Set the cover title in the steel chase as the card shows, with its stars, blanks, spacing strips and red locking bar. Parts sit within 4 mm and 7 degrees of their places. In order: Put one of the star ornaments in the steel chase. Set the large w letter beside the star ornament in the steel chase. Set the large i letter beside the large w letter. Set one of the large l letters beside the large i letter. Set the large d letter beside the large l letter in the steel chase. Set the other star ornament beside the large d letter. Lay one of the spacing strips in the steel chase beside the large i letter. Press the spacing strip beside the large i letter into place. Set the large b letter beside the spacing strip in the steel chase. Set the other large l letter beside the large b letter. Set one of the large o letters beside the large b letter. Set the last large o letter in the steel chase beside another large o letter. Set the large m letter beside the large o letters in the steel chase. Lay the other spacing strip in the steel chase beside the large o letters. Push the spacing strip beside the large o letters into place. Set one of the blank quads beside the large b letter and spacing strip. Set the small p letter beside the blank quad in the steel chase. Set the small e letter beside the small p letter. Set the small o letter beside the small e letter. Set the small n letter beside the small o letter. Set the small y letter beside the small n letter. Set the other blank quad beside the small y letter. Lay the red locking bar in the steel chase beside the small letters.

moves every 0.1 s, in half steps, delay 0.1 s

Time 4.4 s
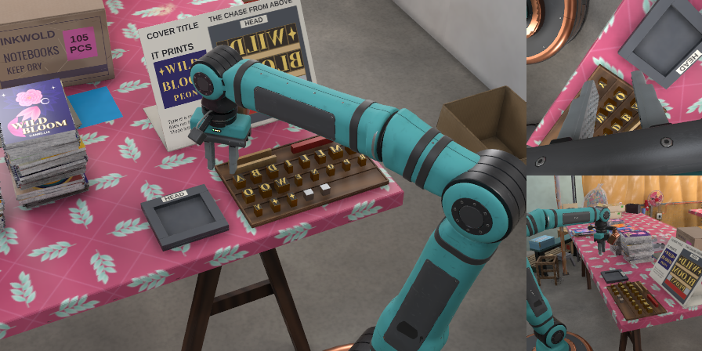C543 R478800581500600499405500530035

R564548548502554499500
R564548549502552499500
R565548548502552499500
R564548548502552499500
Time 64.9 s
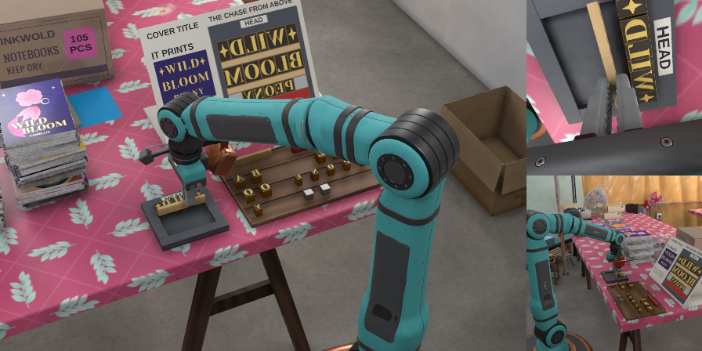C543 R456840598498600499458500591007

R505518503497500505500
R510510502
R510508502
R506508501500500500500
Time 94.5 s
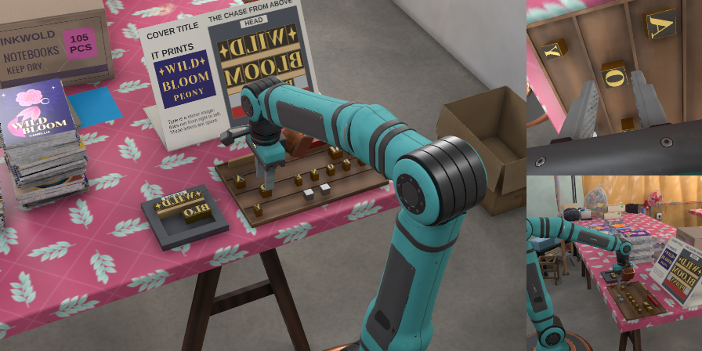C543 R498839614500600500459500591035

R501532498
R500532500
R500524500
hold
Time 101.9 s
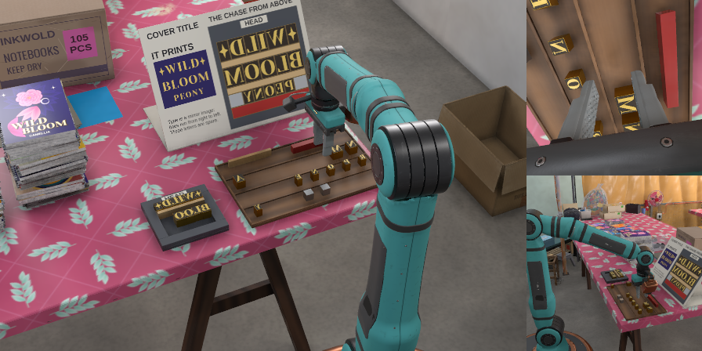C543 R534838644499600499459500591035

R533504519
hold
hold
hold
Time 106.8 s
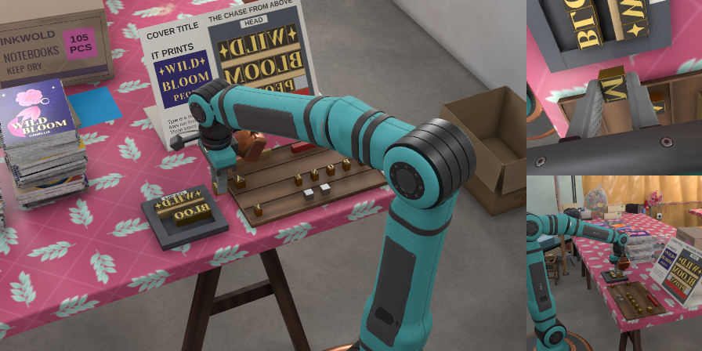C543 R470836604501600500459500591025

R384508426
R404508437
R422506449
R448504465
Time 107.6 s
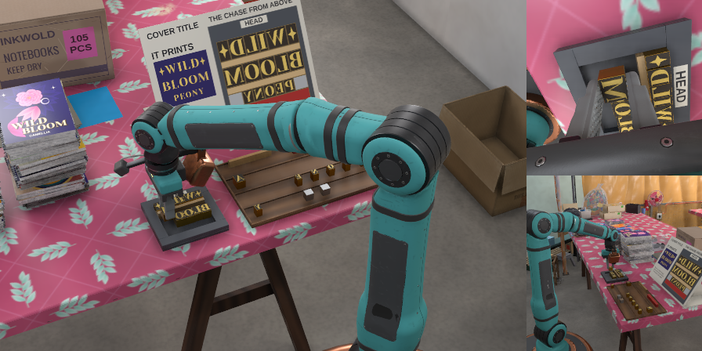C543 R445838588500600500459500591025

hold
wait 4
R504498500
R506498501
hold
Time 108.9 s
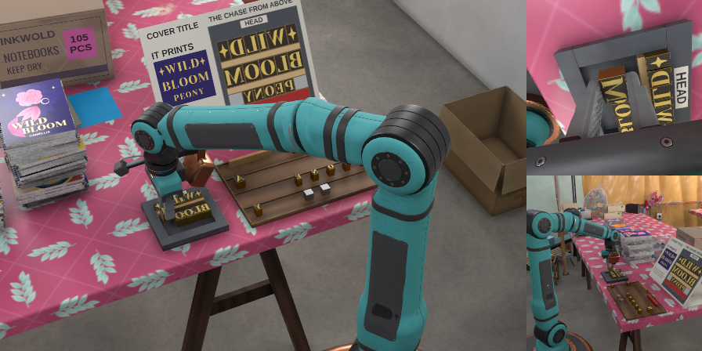C543 R445838588500600500459500591025

R503524499
R506522501
R506518501
R504518500
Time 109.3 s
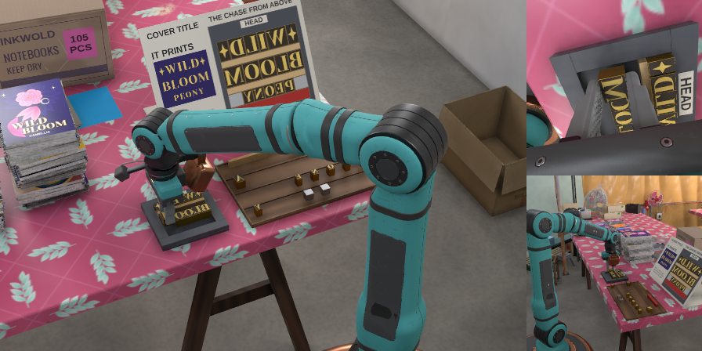C543 R445842588500600500459500591025

R500516500
R498514499
hold
R501502498502500501510
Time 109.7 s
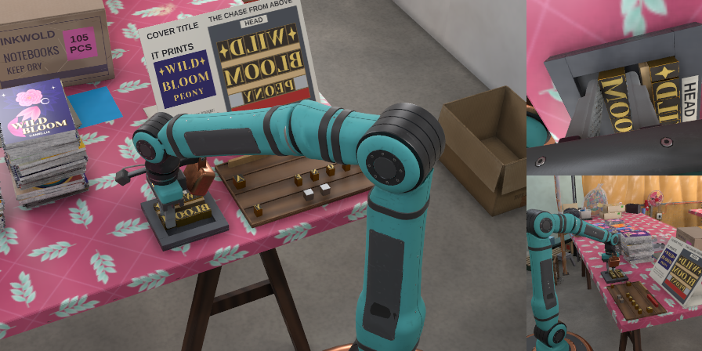C543 R445845589500600500459500591025

R501500498502500501504
hold
hold
R503498499
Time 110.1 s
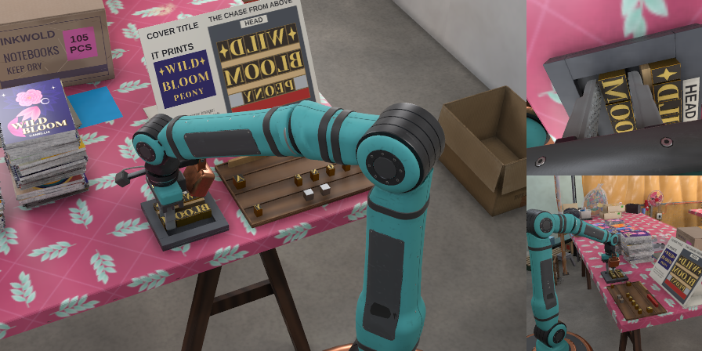C543 R445845588500600500459500591029

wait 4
R503480499
R504466502
R512462512
R527470528
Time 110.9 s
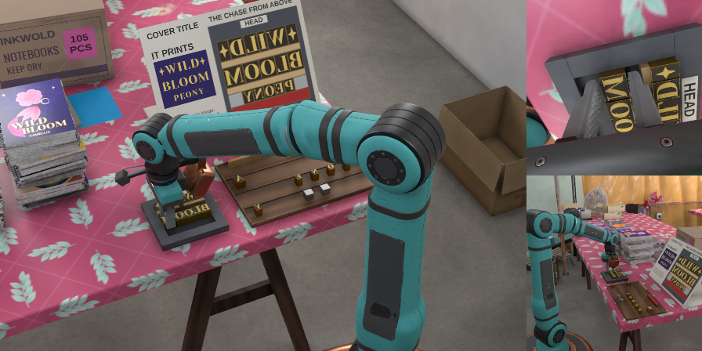C543 R445844588500600501459500591029

R547478552
R563480573500500500489
R579482591
R588482601
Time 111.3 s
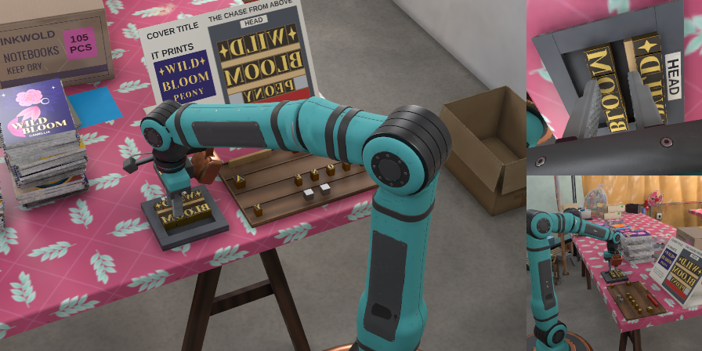C543 R450840595500600500459500591025

R594486607500500500500
R597488610
R599492611
R599496611
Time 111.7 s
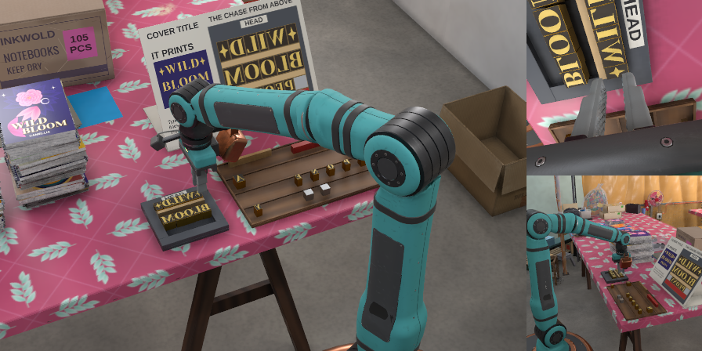C543 R463837610500600500458500591018

R599498611
R597502610
R592504606
R587506599
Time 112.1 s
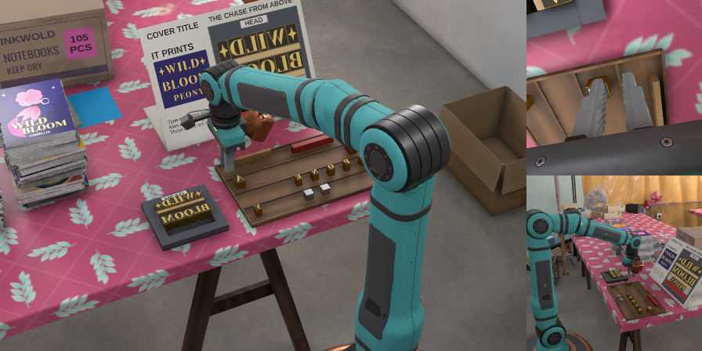C543 R478837628499600499458500591018

R574506584
R560508567
R540506547
R526504529
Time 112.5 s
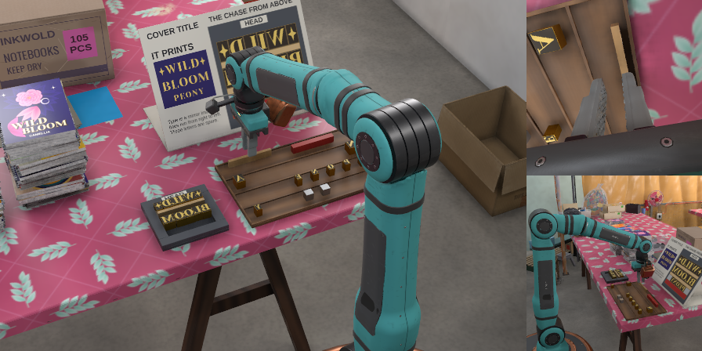C543 R490838642499600499458500591018

hold
hold
hold
hold
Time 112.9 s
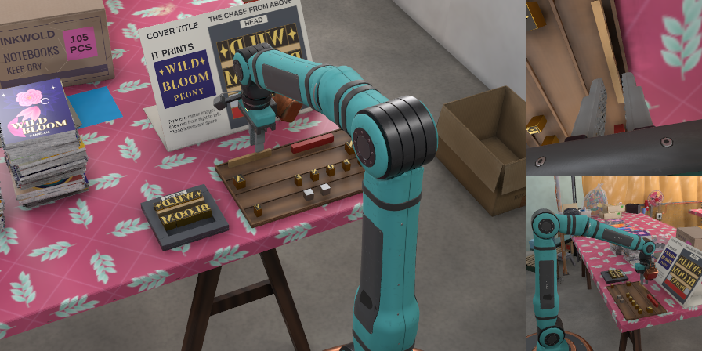C543 R493839645500600500458500591018

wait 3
R499498497
hold
hold
R501510498
R501522498
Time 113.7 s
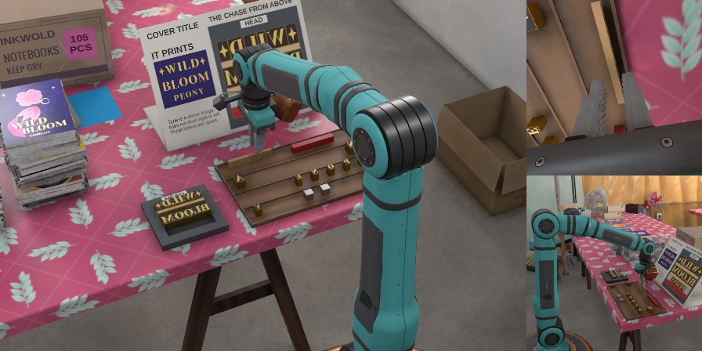C543 R493839645500600500458500591018

R501530498
R500530500
R500522500
hold
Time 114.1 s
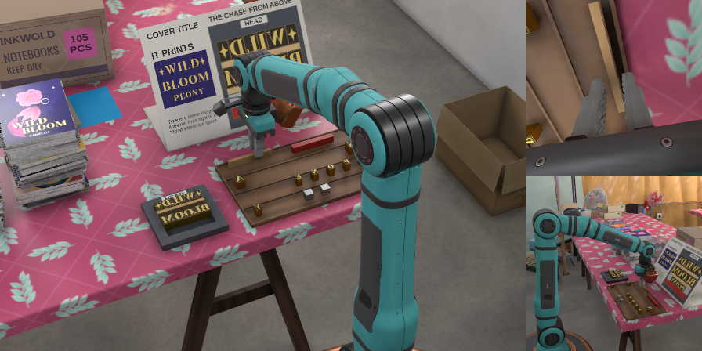C543 R493844645500600500458500591018

hold
hold
R501498498500500500489
hold
hold
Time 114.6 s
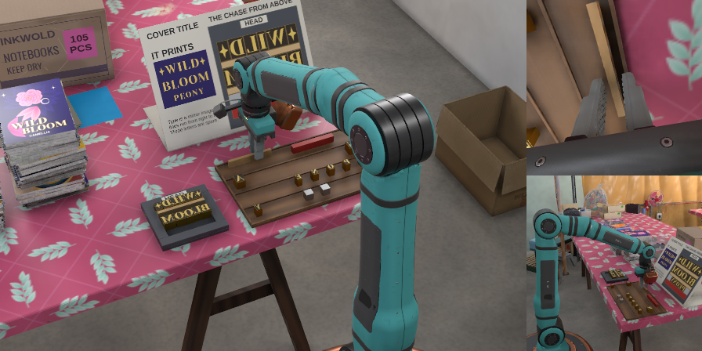C543 R493845645500600500458500591018

R501498498500500500497
R501496498
R501488498
R501476498
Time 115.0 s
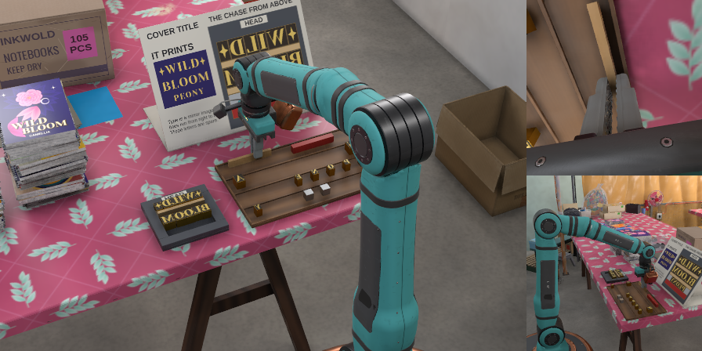C543 R493845645500600500458500591007

R501460498
R500452496
R492456483
R481466465
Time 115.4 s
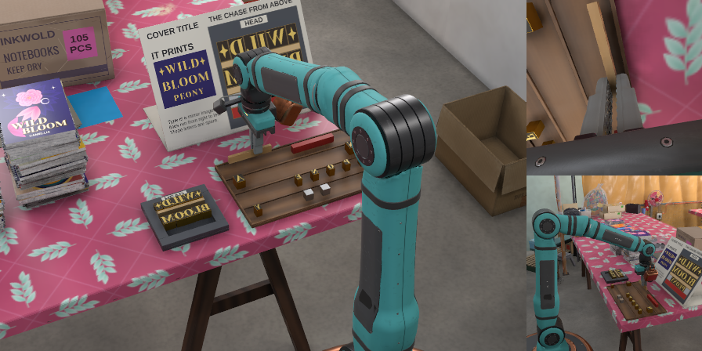C543 R493841645500600500458500591007

R465478438
R450482416
R438484395
R430486383
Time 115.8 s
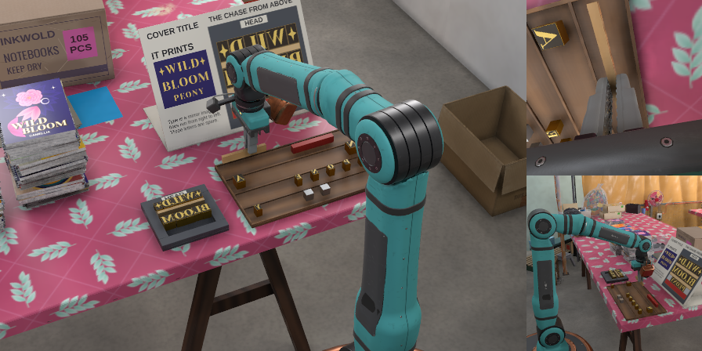C543 R489836638500600500458500591007

R427490375
R426494372
R425498369
R425504369
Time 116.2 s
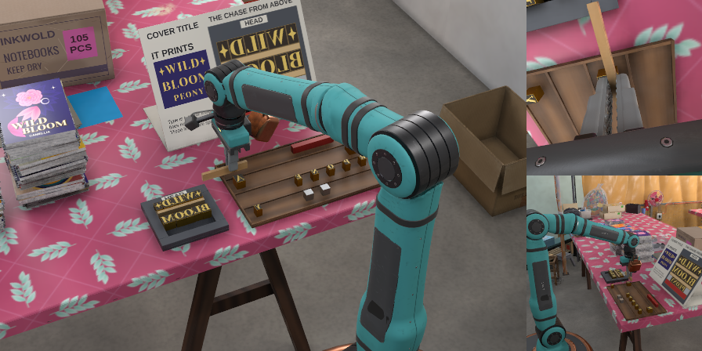C543 R478835620500600501459500591007

R429508376
R434510384
R444510402
R454510422
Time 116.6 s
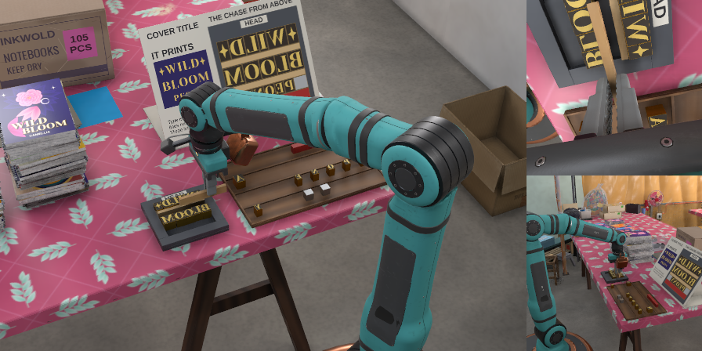C543 R467836601500600501459500591007

R470508445
R481506465
hold
hold
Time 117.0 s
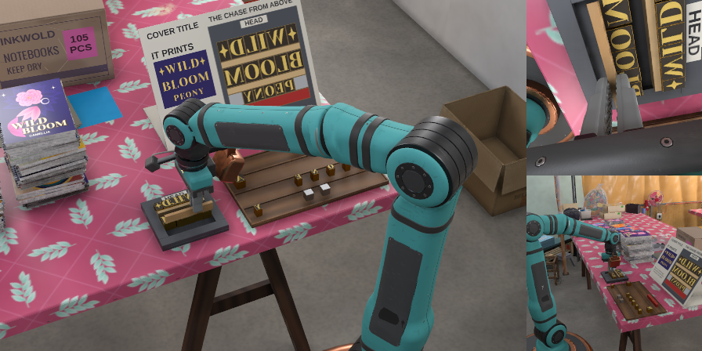C543 R460838591500600500459500591007

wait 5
R503498499
hold
hold
R503506499
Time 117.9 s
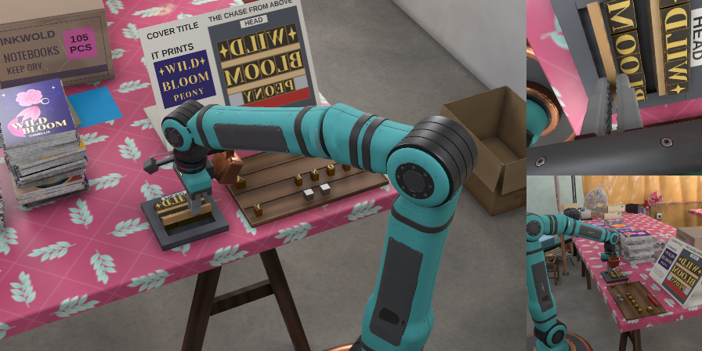C543 R460838590500600500458500591007

R503516499500498500500
R502522501
R499522502
R497516505
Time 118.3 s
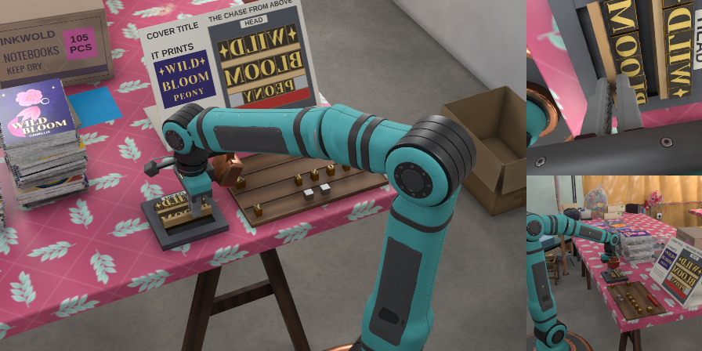C543 R460840590500600500458500591007

R496508509
R496502514
R495500515
R492500516
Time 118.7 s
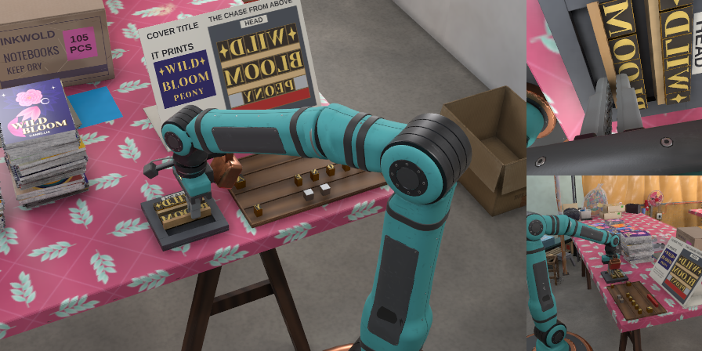C543 R459842591500600500458500591007

R493498514
R494498513
hold
R504496497
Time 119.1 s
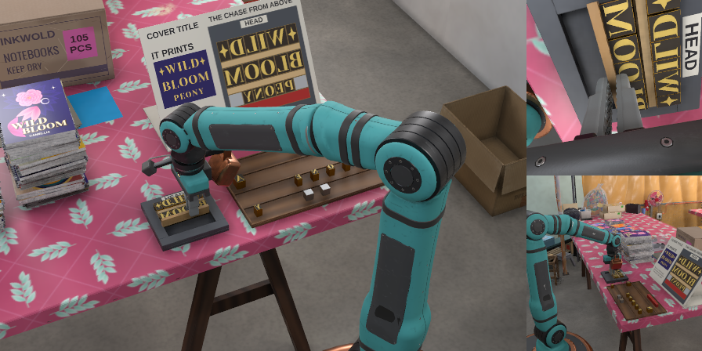C543 R458842594500600500458501591007

R508496488
R510496483
R509494480
hold
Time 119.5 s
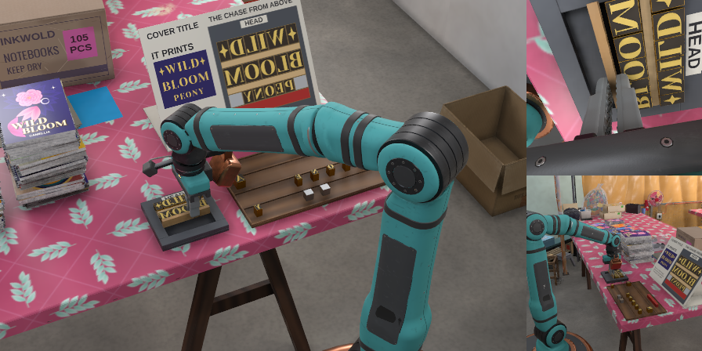C543 R459842592500600500458500591007

R504496491
hold
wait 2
R503502499497500505500
R504506497498500510500
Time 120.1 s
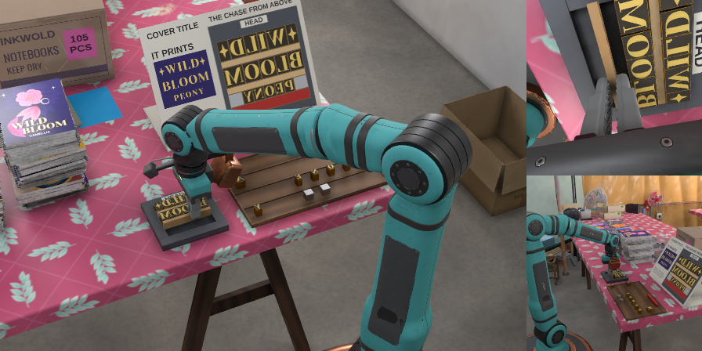C543 R459842591500600500458500591007

R507506499498500510500
R511506501
R510506502498500504500
R506508501
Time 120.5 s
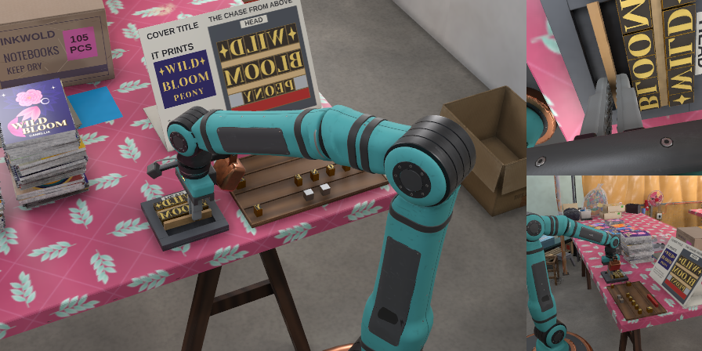C543 R460843591496600499458500591007

R503510499503500495500
R501510498505500489500
R501508498
R500504500503500493505
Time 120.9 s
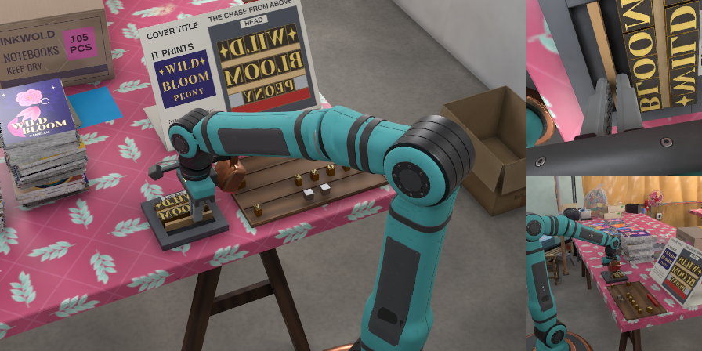C543 R460844591497600499458500591007

hold
hold
hold
hold
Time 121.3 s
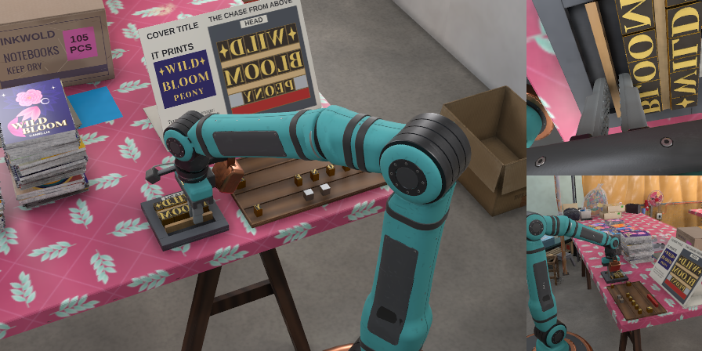C543 R460845591500600500458500591012

hold
R501478498
R497462501
R479460517508500506500
R461472532515502509540
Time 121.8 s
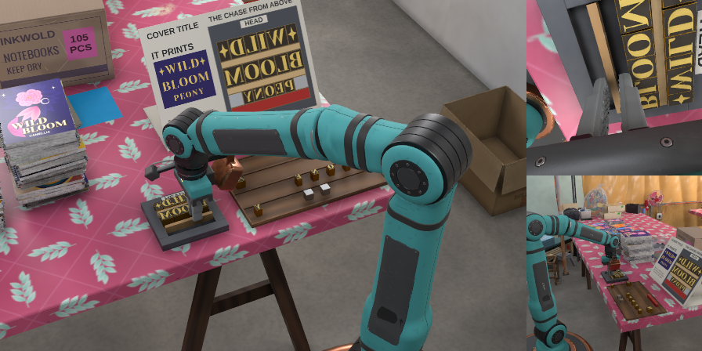C543 R460842591500600501458500591012

R460488534516502508540
R474494523511502505540
R489496510505500503540
R499496502504500502530
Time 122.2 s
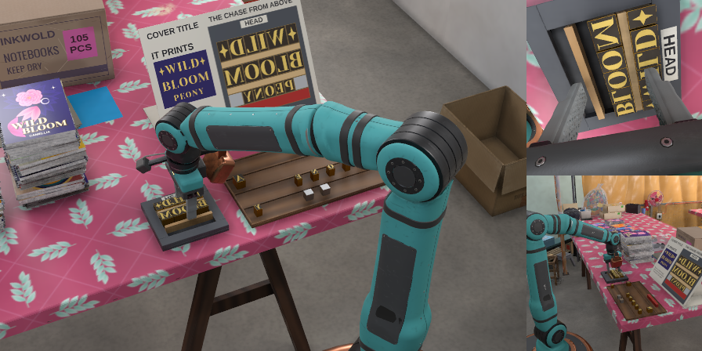C543 R454840596497600508459492591071

hold
R500498500
R495504506504500502500
R489512510505500504500
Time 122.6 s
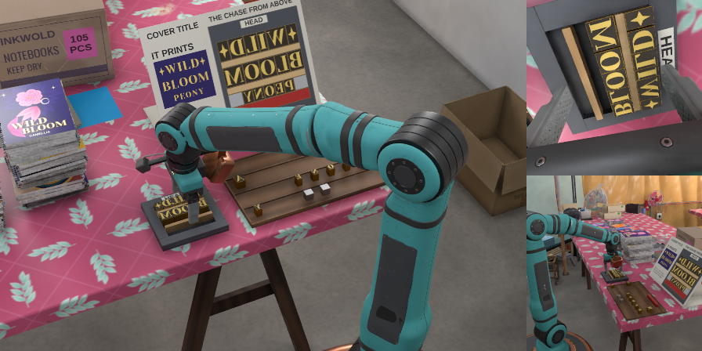C543 R454840596496600509458491590090

R489520510
R493526506
R497526503502500501500
R499524502
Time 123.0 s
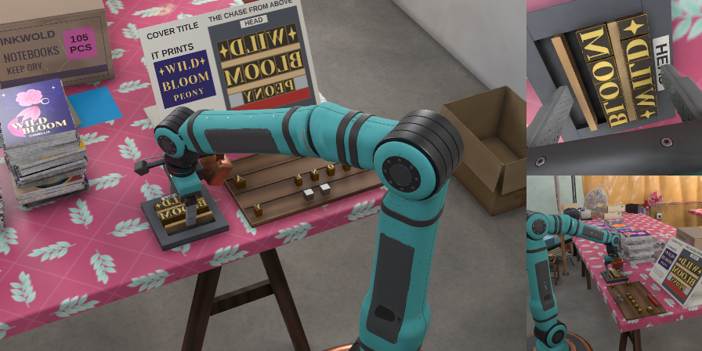C543 R452843598495599511459488590090

R498516505
R497508512
R494502517
R493498521
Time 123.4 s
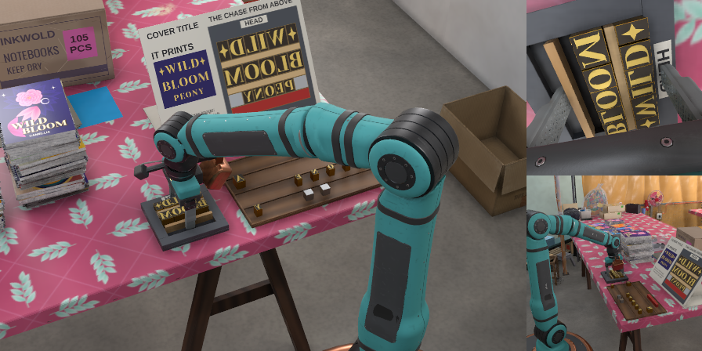C543 R452846599495599511459488590090

R493496519
R494496513
R498496505
R501496498
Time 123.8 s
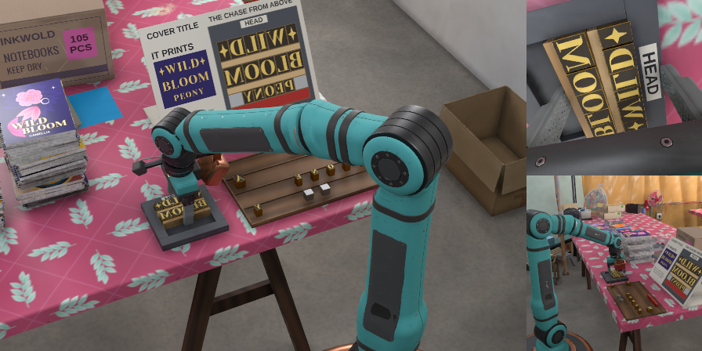C543 R450846601495599511459488590090

hold
hold
hold
R503490499
R503482499
